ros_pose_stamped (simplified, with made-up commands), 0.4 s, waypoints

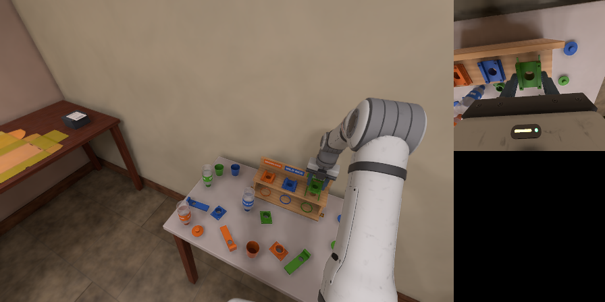R 640 -97 182, 0 -1 -100, -30 -95 1, 49. Base. Camera 8 166 856, 75 14 -65, 19 -98 0
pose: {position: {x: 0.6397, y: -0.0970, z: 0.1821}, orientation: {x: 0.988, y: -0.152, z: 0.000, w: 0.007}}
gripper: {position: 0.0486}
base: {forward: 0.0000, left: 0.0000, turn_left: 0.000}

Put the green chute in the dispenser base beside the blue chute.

pose: {position: {x: 0.6414, y: -0.0989, z: 0.1754}, orientation: {x: 0.990, y: -0.142, z: 0.000, w: 0.006}}
gripper: {position: 0.0391}
